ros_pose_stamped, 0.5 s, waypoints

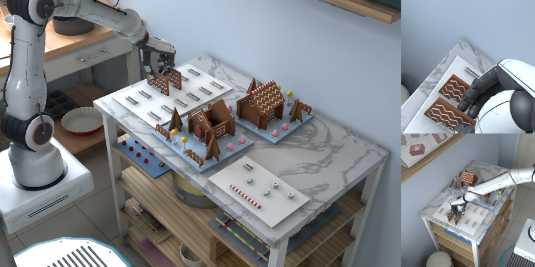R 646 150 81, 1 0 -100, 100 2 1, 20, tips 21 46 177, 34 87 178, 9 86 178, -14 57 94, -30 55 84. Base. Camera -324 -1167 1031, 54 59 -61, 74 -67 1
pose: {position: {x: 0.6456, y: 0.1502, z: 0.0811}, orientation: {x: 0.701, y: 0.713, z: 0.002, w: 0.003}}
gripper: {position: 0.0196}
thumb: {thumb_x: 0.0209, thumb_y: 0.0458, thumb_z: 0.1768}
index: {index_x: 0.0340, index_y: 0.0871, index_z: 0.1783}
middle: {middle_x: 0.0087, middle_y: 0.0863, middle_z: 0.1777}
ring: {ring_x: -0.0139, ring_y: 0.0571, ring_z: 0.0936}
little: {little_x: -0.0300, little_y: 0.0553, little_z: 0.0844}
base: {forward: 0.0000, left: 0.0000, turn_left: 0.000}

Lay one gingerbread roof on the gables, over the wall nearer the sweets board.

pose: {position: {x: 0.6456, y: 0.1501, z: 0.0814}, orientation: {x: 0.701, y: 0.713, z: 0.002, w: 0.003}}
gripper: {position: 0.0032}
thumb: {thumb_x: 0.0210, thumb_y: 0.0548, thumb_z: 0.1768}
index: {index_x: 0.0341, index_y: 0.0764, index_z: 0.1785}
middle: {middle_x: 0.0087, middle_y: 0.0788, middle_z: 0.1777}
ring: {ring_x: -0.0139, ring_y: 0.0572, ring_z: 0.0938}
little: {little_x: -0.0296, little_y: 0.0553, little_z: 0.0844}
base: {forward: -0.0001, left: 0.0000, turn_left: 0.000}
